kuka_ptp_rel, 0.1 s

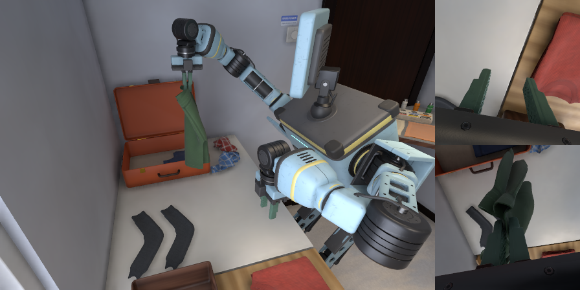R joints 168 31 -107 60 120 -115 -56, 529 -290 488, 6 0 -100, -99 8 -6, 7. L joints 137 40 -93 124 -74 89 -96, 395 140 196, 0 -1 -100, 0 100 -1, 44. Torso joints 367. Base. Camera 720 636 773, -27 -82 -50, -94 33 -3

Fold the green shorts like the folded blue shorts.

R: GRIP(6.1)
